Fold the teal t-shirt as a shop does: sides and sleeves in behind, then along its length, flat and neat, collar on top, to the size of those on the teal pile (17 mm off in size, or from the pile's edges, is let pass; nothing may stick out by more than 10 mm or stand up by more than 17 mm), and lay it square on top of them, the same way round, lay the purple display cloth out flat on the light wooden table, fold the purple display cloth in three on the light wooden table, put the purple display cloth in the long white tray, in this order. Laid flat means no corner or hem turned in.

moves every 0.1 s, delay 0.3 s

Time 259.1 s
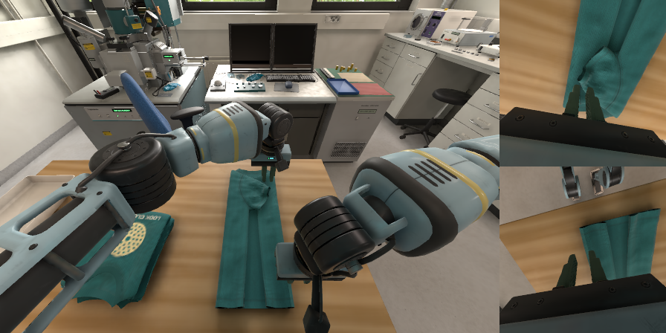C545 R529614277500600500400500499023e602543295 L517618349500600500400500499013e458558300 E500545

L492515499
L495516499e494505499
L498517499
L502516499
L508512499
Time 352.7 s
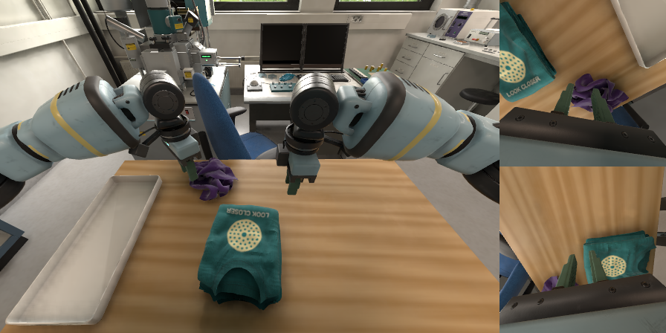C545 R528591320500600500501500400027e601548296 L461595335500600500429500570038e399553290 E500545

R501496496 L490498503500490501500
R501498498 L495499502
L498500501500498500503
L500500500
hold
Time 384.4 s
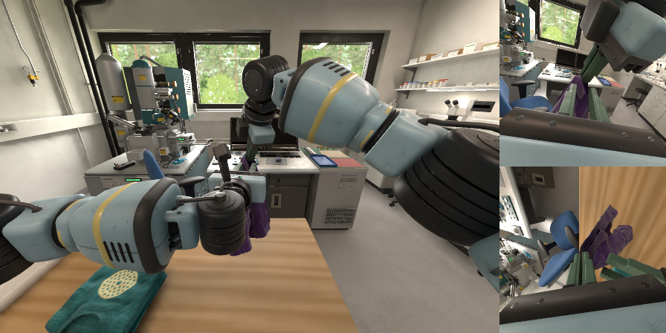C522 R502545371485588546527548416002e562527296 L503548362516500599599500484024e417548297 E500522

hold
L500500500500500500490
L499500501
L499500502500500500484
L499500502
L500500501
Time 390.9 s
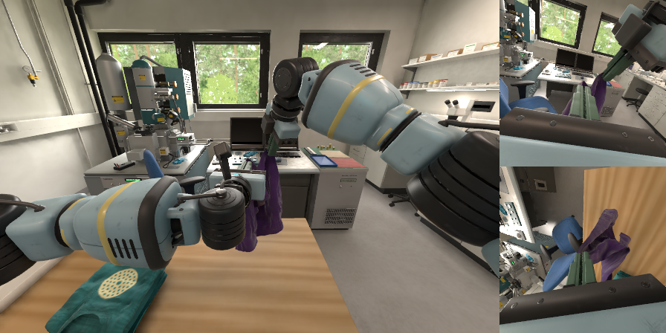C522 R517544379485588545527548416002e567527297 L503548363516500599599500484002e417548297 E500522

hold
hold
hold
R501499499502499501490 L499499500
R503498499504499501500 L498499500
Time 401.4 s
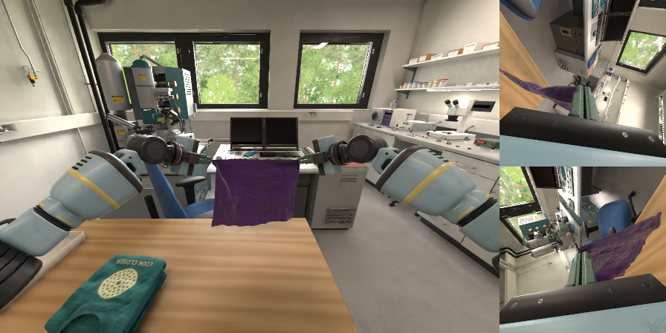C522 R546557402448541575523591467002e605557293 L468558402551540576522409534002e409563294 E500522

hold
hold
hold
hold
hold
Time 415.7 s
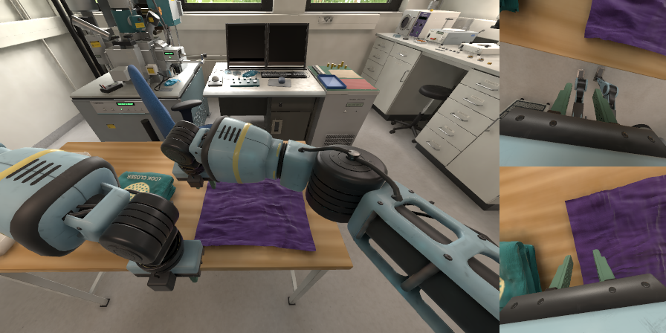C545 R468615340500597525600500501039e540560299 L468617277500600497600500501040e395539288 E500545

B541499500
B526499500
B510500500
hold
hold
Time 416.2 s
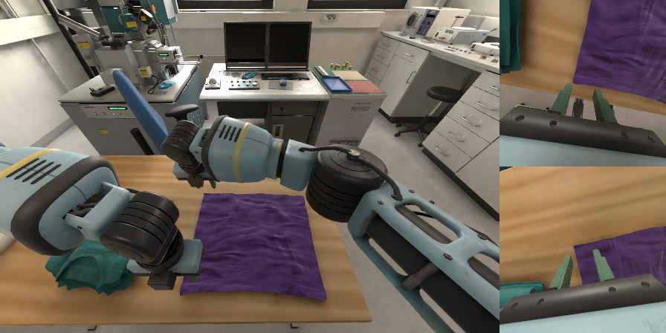C545 R468616340500597524600500501039e540559297 L468617277500600496600500501040e395538286 E500545

hold
hold
hold
hold
R500501499 L500501499500500500497
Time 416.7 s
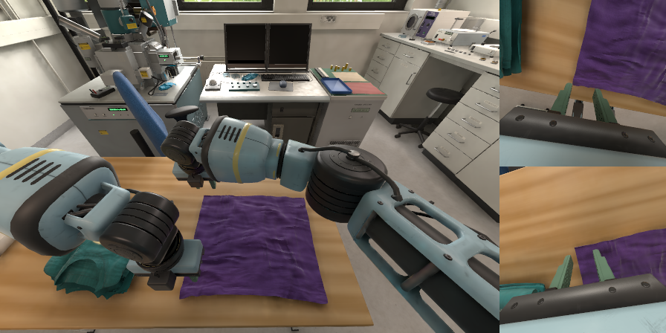C545 R468615340500597525600500501039e540560298 L468617277500600496600500501040e395539287 E500545

R500507498497500500500 L500507498
R500515497493500500497 L501514497
R500520495491500500500 L501519496
R500522494491500500500 L500521495500500500497
R500521495493500500500 L500520496
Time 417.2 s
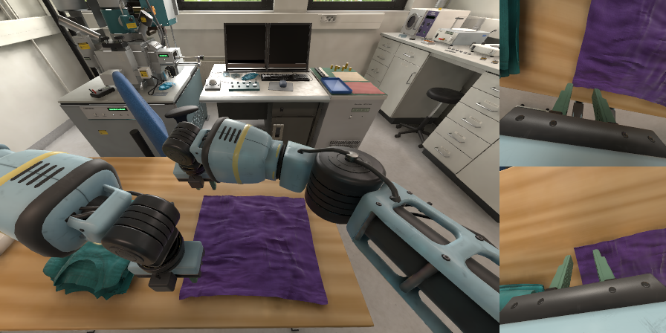C545 R468618339500598520600500501036e539561297 L468620276500600496600500501037e395541288 E500545

R500520497495500500500 L500518497
R500516498497500500500 L501515498
R500511499 L500511499
R501505500 L500506500
R500502500 L500502500
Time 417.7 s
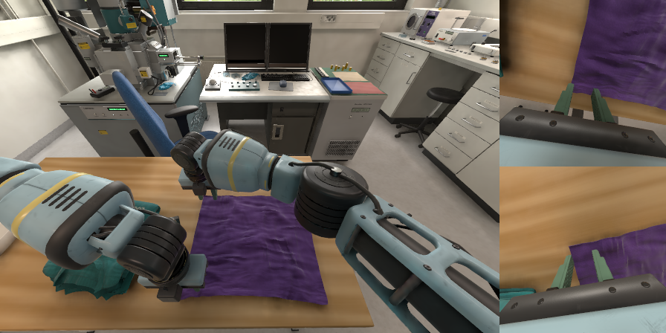C545 R468629337500600508600500501036e535567295 L469630274500600496600500501034e397548289 E500545

hold
hold
R500507500 L500507500
R500512500 L500512500
R500510500 L500510500
hold
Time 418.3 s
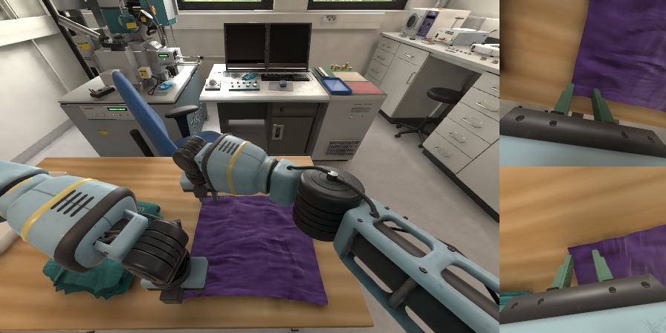C545 R468631337500600509600500501036e534568294 L469632275500600496600500501034e397550290 E500545

R501502500499500500497
hold
hold
hold
R502502501500500500495 L501503501500500500493
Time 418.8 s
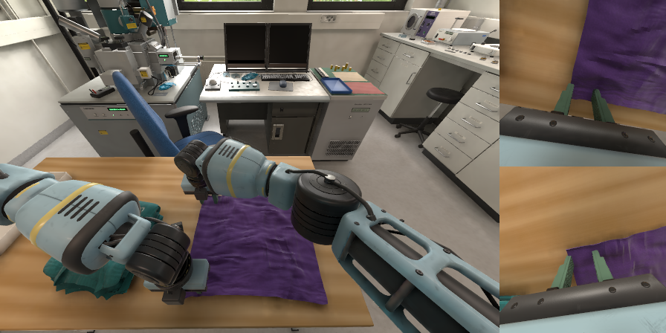C545 R468633337500600508600500501033e534569294 L469634275500600496600500501034e398551290 E500545

R503502501500500500490 L502503501500500500490
R504502500 L503503500
R504502500500500499494 L503503500500500500492
R504502501 L503503500
R504502501500500499495 L502503500499500500497
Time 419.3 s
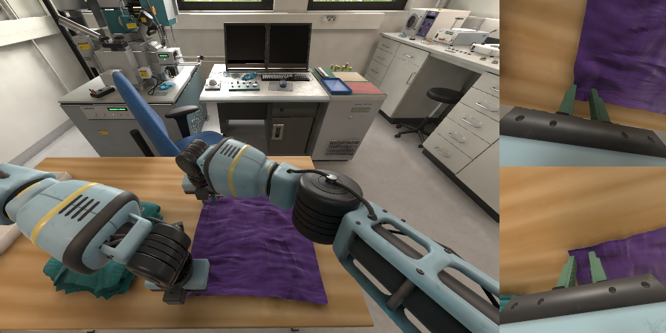C545 R468633337499600508600501502023e535570294 L469634275500600497600500501024e398551290 E500545

R504502500 L503503500
R504502500500501500496 L503503500499500500495
R504502501 L503503500
R504502501500500500495 L503503500500500500495
R504502500 L503503500
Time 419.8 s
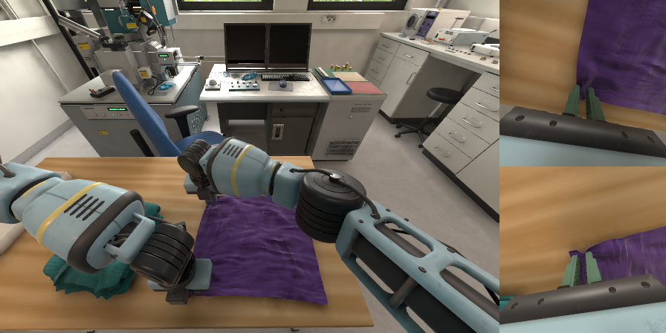C545 R470633337500600508600500501009e537570295 L471634275500600496600500501008e400552291 E500545

R504503500 L503503500
hold
hold
hold
R501498501
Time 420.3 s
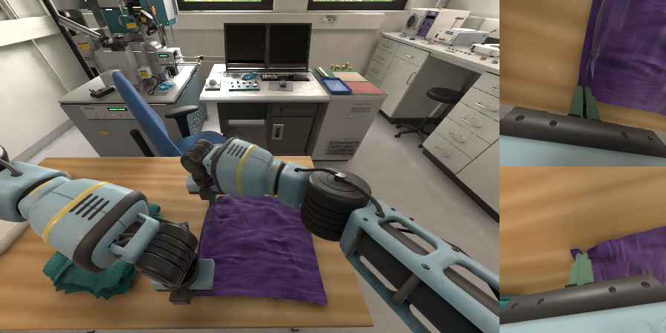C545 R471633337499600508600501501000e539570296 L472634275500600497600500501003e401552292 E500545

R501493500500500499530
R499489500498500499500
R498489499495500500540
R498494498496500500539
hold
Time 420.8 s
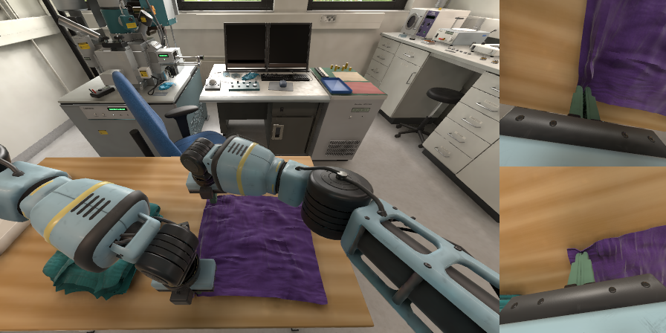C545 R472631337500600507600500501013e539569296 L472634275500600496600500501003e401552292 E500545

R500500499
R500500500
hold
hold
R503504496
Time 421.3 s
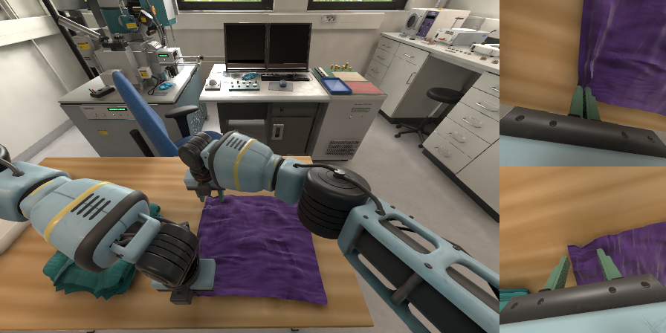C545 R471629336500600503600500501052e537568295 L472634275500600497600500501003e401552292 E500545

R506507493
R506506495
hold
hold
hold
R500506499
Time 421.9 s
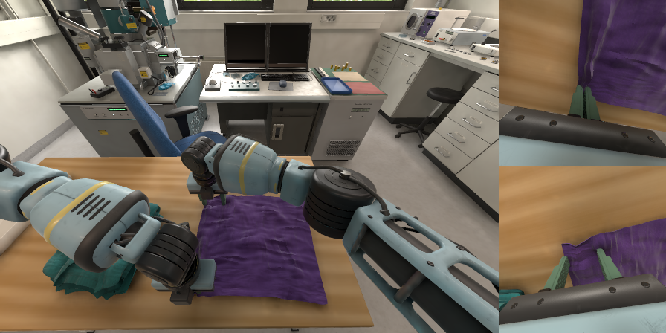C545 R473631335500600503600500501052e541570296 L472634275500600497600500501003e401552292 E500545

R500510498e501502499
R500508499
R500502500
hold
hold
R501502500500500500490
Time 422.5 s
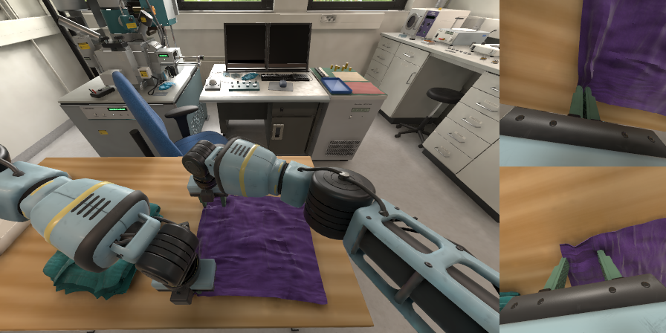C545 R473634334500600503600500501052e541570296 L472634275500600497600500501003e401552292 E500545

R502502500500500500490
R503502501500500500495
R504502501500500499490
hold
R503502500500500500493
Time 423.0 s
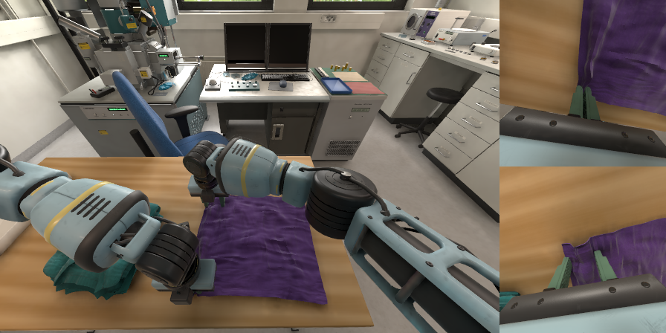C545 R473634334499600504600501501038e542570297 L472634275500600497600500501003e401552292 E500545

R504502500
R504502500499500499495
R503502501
R502502501500500500493
R503502500
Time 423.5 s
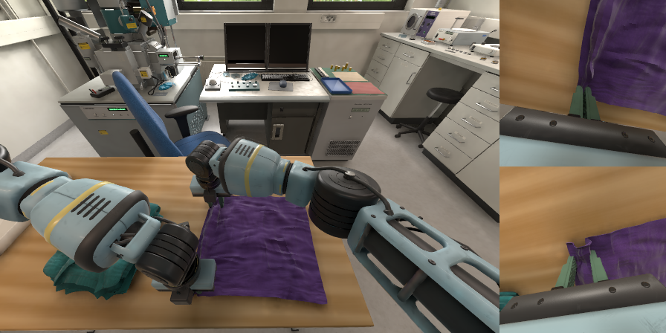C545 R475634334500600503600500501021e543570297 L472634275500600497600500501003e401552292 E500545

R503502500500500500495
R503502500
R503502500500500499495
R504502501
R503502501
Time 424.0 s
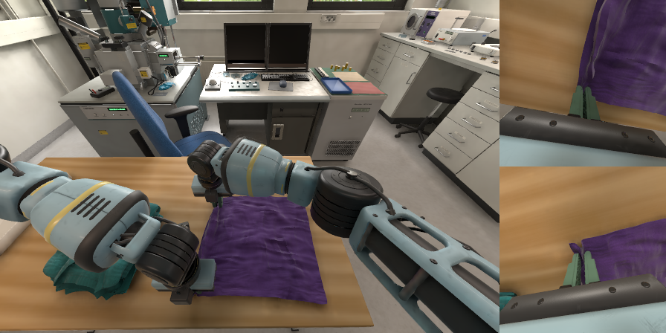C545 R476634334499600503600501501009e545571297 L472634275500600497600500501003e401552292 E500545

hold
hold
R502496500500500501500 L501495500499500501500e505494502
R503490500500500502500 L503487500499500502500e507488504
R504486501500500503490 L505483500500500503500e510486505
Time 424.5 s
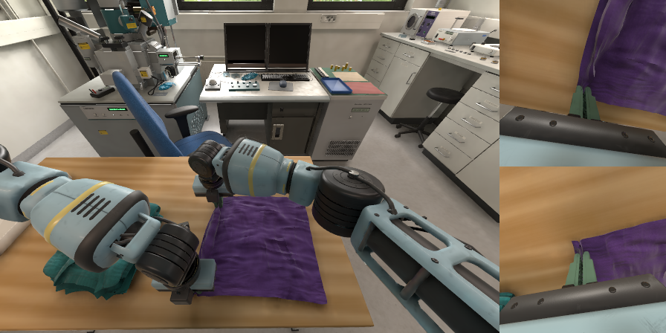C545 R476633334500600503600500501003e545571297 L472634275500600497600500501003e401552292 E500545

R505486500500500503500 L507483499500500503500
R507487500500500503500 L510483500500500503500
R510488500499500503500 L512483500500500504500
R512488500499500504500 L517484500500500504500
R514488500500500504500 L520485500500500504500
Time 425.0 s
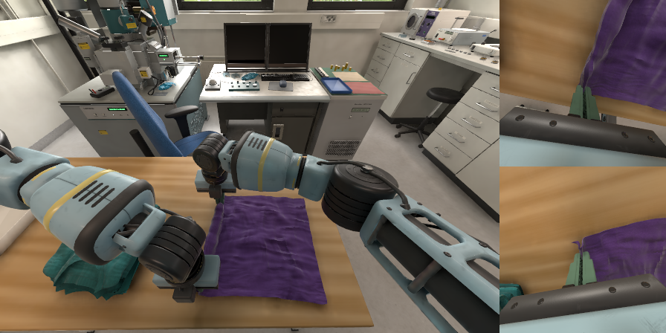C545 R479627334495600504600505501003e552569299 L475626275495600496600505501003e407546295 E500545

R517491499500500504500 L523488501500500504500
R518492499500500505500 L525490501500500504500
R520496499500500505500 L527494500500500505500
R520498500500500504500 L528497500500500504500
R520501500499500504500e526502498 L527502500500500504500e537500504
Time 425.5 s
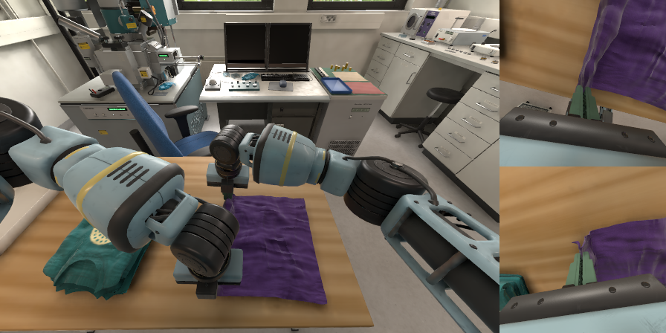C545 R487621334487599503599513501003e565568301 L486619275487599496599513501003e423541300 E500545

R519503499499500505500e526503497 L526505500500500504500
R517506499500500505500 L524509501500500504500
R515509500500500504500 L521512501500500504500
R513511500500500504500 L517514500500500504500
R510511500500500504500 L514515500500500503500
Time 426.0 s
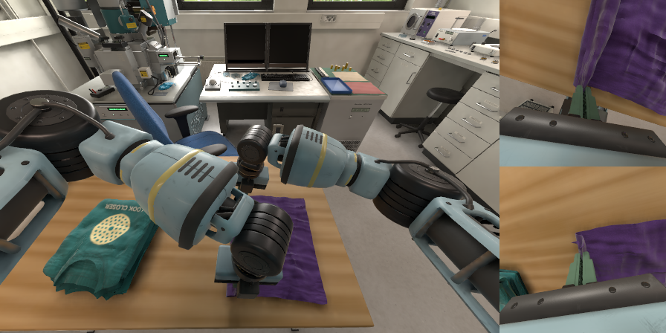C545 R497622334479598503598521501003e579571300 L500620275479598496598521501003e442542302 E500545

R508512500500500503500 L511515500500500503500
R506512500500500503500 L508515500500500503500
R504511500500500503500 L505514501500500503500
R503510500500500502500 L503513500500500502500
L501508500
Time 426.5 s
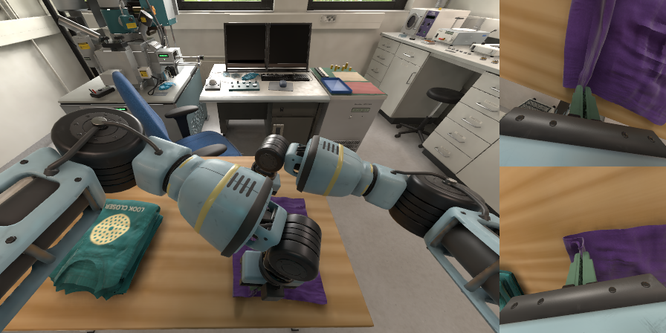C545 R502628334473596503596527501003e586575297 L508628275473596496596527501003e454548301 E500545

R500502499500500501500 L500503500500500501500
hold
R500501500
L499501500
R497501500 L496501500
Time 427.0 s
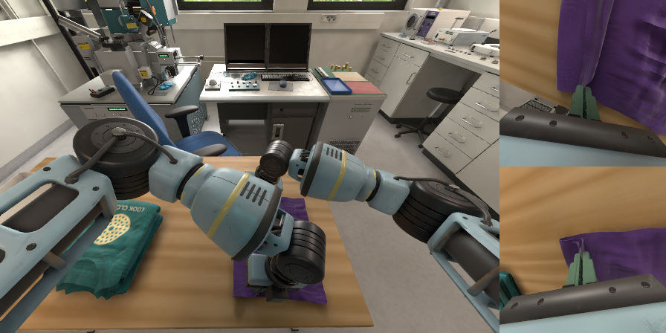C545 R503631334470595503595530501003e588577296 L508631276470595496595530501003e456551301 E500545

R495501500500500499513 L493501500500499499513
R495500501500500495500 L492501500500499495500
R496499501500500490527 L494500500500500490531
R496499500500500486500 L496499501500500486500e470497503
R496499500500500485500 L496499501500500485500e468497502
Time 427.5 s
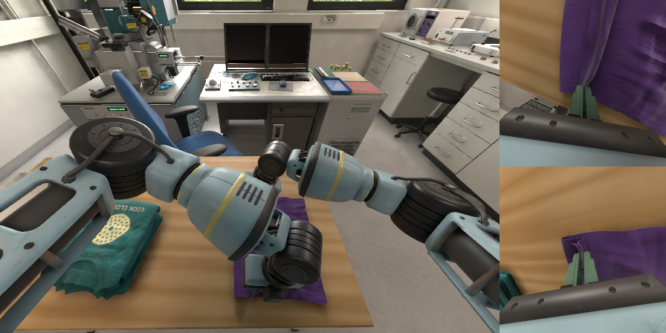C545 R502631334473596503596527501016e585577297 L506632275473596496596527501015e453550301 E500545

R498499500500500490500 L497500500500500490500
R499499500500500496500 L499500500500500496500
R501500500
hold
hold
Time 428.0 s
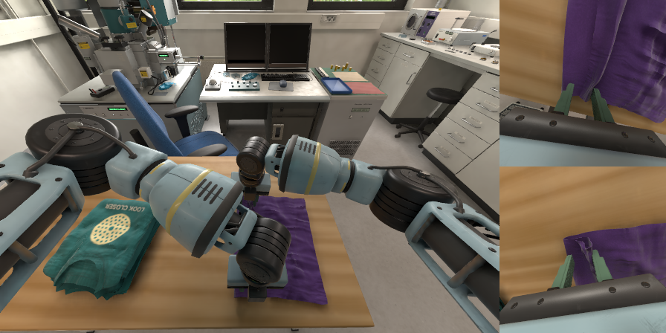C545 R500630334492600503600508501034e575572300 L505631275492600496600508501034e441550302 E500545

hold
hold
R502502500500500492500 L503502500500500492500
R505503500500500485500 L506503500500500486500
R507502500500500489500 L508502500500500489500
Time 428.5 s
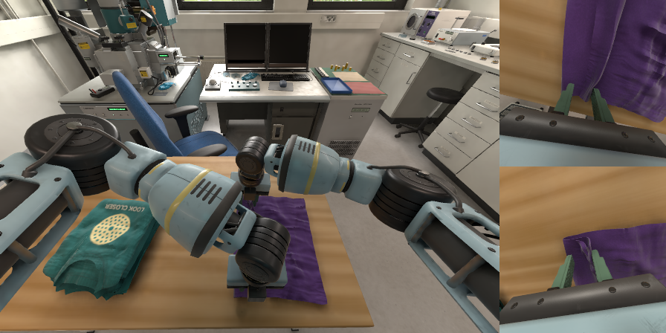C545 R500630334492600503600508501034e575572300 L505631275492600496600508501034e441550302 E500545

R513501500 L512501499
R519500500 L516500500
R520500500 L517500500
R518500500e517496499 L516500500
R516500500 L514500500
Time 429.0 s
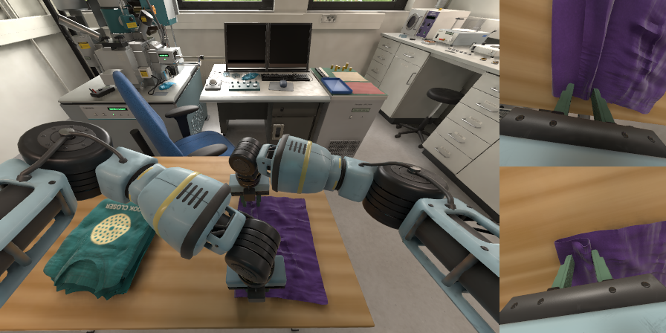C545 R506631334506600503600494501034e573571300 L510632275506600496600494501034e437553302 E500545

R511500500 L510500500
hold
hold
hold
hold
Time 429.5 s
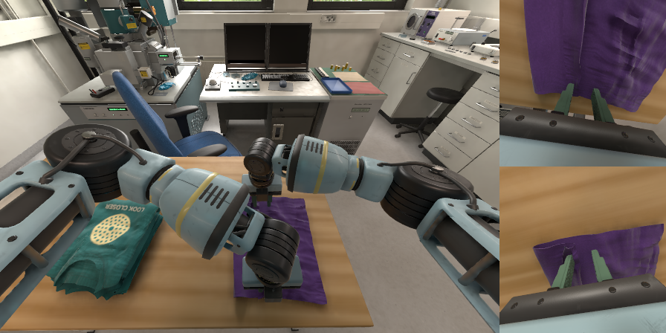C545 R513632334506600503600494501034e579570300 L516632275505600496600495501034e443554302 E500545

hold
R506501500 L505501500
R512501500 L509502500
R516501500 L513501500
R517501500 L514500500
R517500500 L514500500
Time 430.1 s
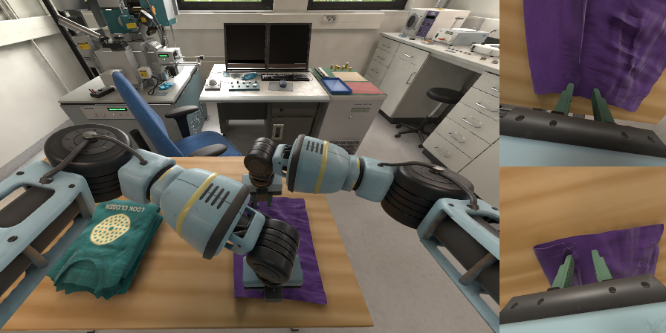C545 R514632334506600503600494501034e582570299 L518633276506600496600494501034e445554302 E500545

R518500500 L514500500
R517500500 L514500500
R516500500 L513500500
R510500500 L508500500
hold
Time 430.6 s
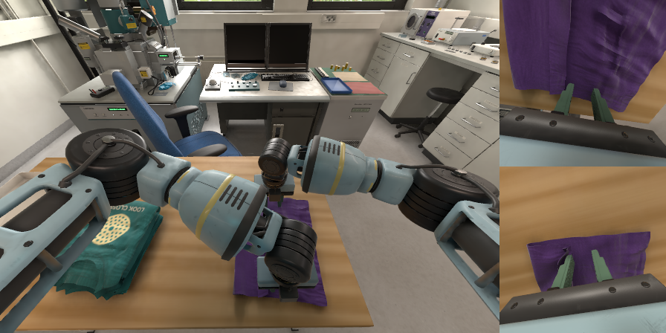C545 R523632334506600503600494501034e590570297 L525633276506600496600495501034e452556301 E500545

hold
hold
R500496500 L499496500
R499491500 L499492501
R497487500 L497490501
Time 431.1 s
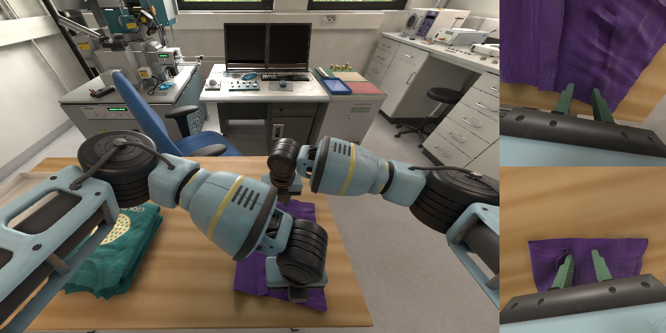C545 R527632334506600503600494501034e592570297 L528633276506600496600494501034e454556301 E500545

R495486500 L494489501e496489501
R493486501500500501500 L490488503500500501500
R491488501 L486488505
R489490501500500501500 L481490506500500502500
R486492502500500502500 L478491506
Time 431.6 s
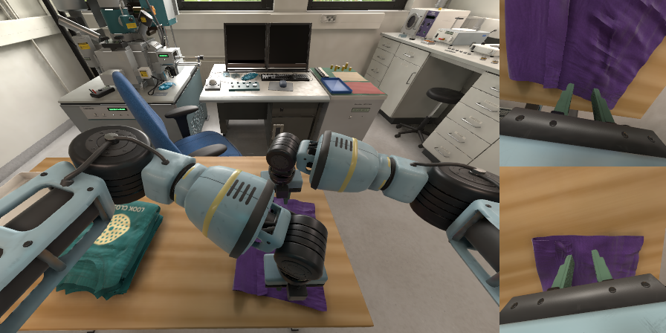C545 R525626334506600503600494501034e591567298 L526628276506600496600495501034e451551301 E500545

R484495502500500502500 L477492507500500502500
R484497502500500502500 L476494508500500503500
R485499501500500502500 L477496507
R488501501500500502500 L480497505500500502500
R492501501 L488498503
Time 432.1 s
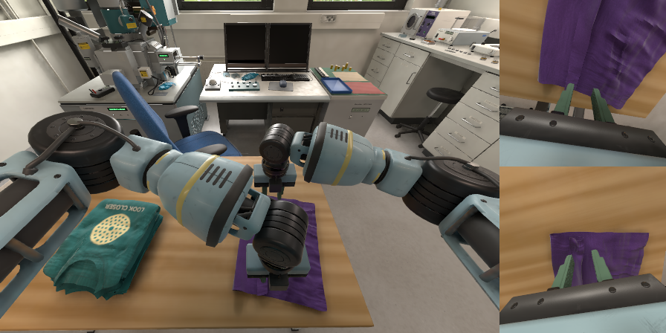C545 R518622335502600503600497501034e586566299 L515623280502600496600498501034e441547302 E500545

hold
L500500501
hold
R500500500
hold
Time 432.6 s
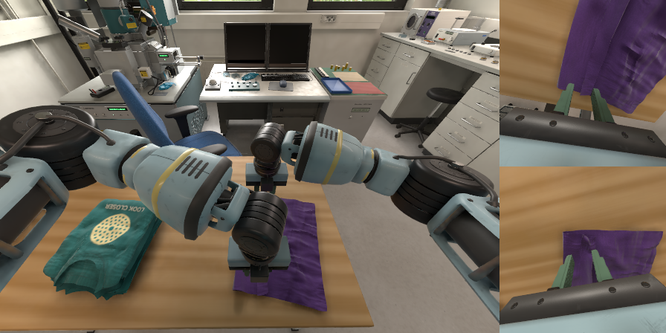C545 R514622335500600503600500501034e583567300 L508622281500600496600500501034e436546302 E500545

R501502499500503500503 L501502499
R502504498500507500500e503500500 L503506497501501500500
R503507497499510500504e503501499 L504509495e508502501
R503508496499511501500 L505510494501501500500
R503508496499512501500 L506510494502501500500
R503509496499511500500 L505512494502501500500
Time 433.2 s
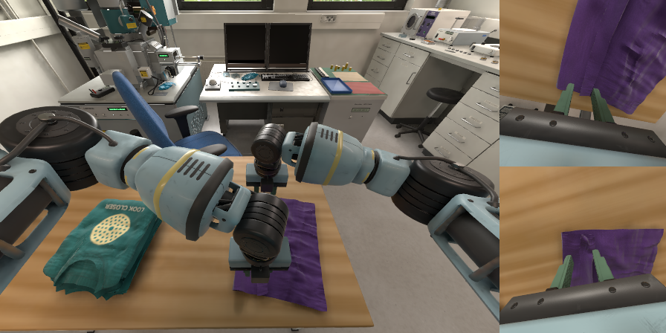C545 R514623335500600503600500495040e584567300 L509623281500600497600500501034e437547302 E500545

R502509497499508500503 L504510495501501500500
R501508497499506500500 L502509497501501500500
R501506498499504500500 L501507499
R501505499 L501505499
R500503500500501500500 L501503500
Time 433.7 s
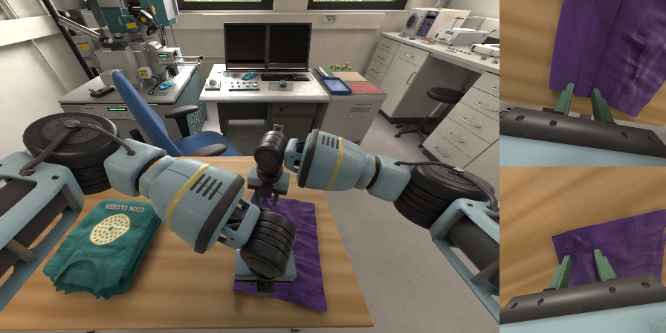C545 R516628333500600501597500477043e585570299 L511629278500600499600500499034e442550302 E500545

hold
hold
R500500500
hold
R500503500500500501497 L500502499
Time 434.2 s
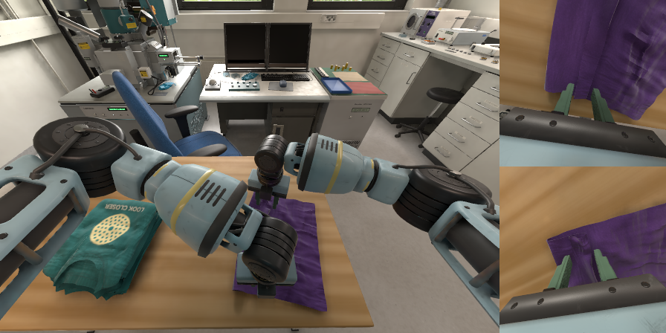C545 R516629333500600500596500473043e585571298 L512631278500600500600500498034e443551302 E500545

R500508499 L500506500500500501500
R500510499500500502500 L500508500500500502500
R500507500 L500506500
R500503501501500501495 L500503500500500501493
R500501500 L501501500
R502500499501500502496 L501500500500500503491
R502499499501500506500 L501499500500500506500
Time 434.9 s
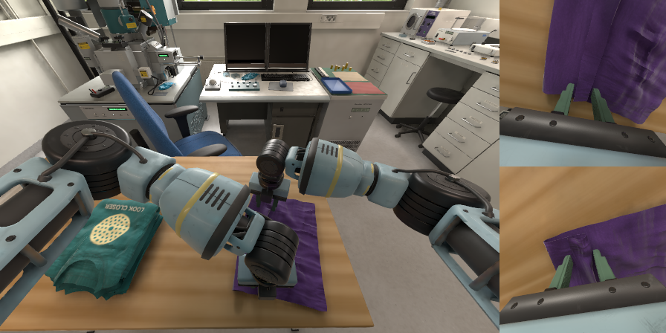C545 R516633332498600500596502473035e586573297 L512634277498600500600502498034e444552302 E500545

R502498499502500509494 L502498500500500509495
R501498499504500512500 L502498500501500512500
R502498499504500513496 L502498500501500513497
R503499499504500513500 L503498500500500514500
R503499499503500510500 L502499500500500511500
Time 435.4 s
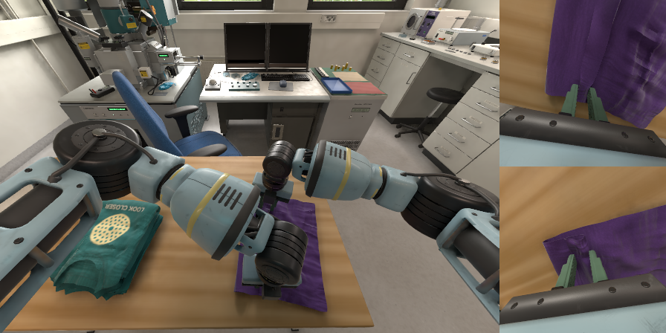C545 R516632332488599503596513474025e594575295 L512633278487599500599513498019e452552301 E500545

L501500499
R499499500
hold
hold
hold
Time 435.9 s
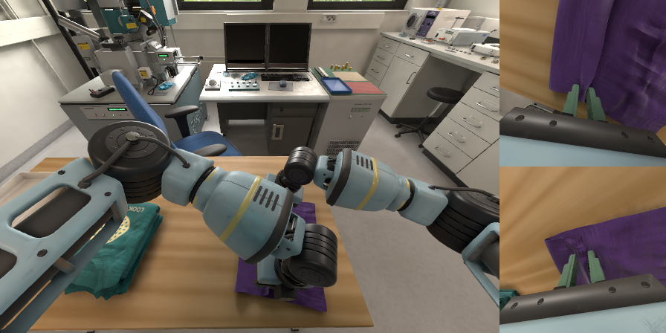C545 R517632332472596508592529475021e601577291 L513633277470596501595530498016e461551300 E500545

R502499500498500495510 L502498500500500495511
R503497500497500490515 L503496501500500489514e482495504
R501493501496500486500 L501493501500500485500e474493505
R498490501496500485500 L498491500500500484500
R491492504496500486500 L494493500499500486500
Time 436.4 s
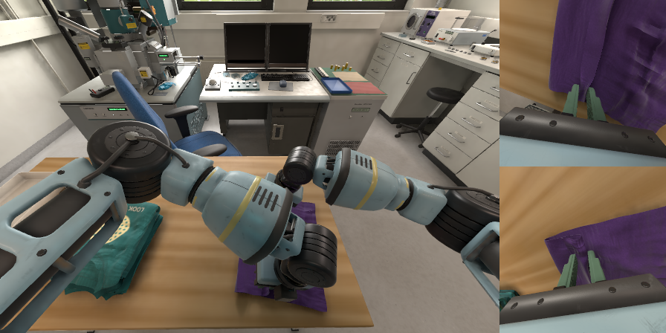C545 R518631332476597506593524474034e598576293 L513632277475597501597525498024e457551300 E500545

R486496507497500489500 L491497501499500489500
R489499505498500494500 L493500500500500494500
R496499502 L497501500500500498500
hold
hold
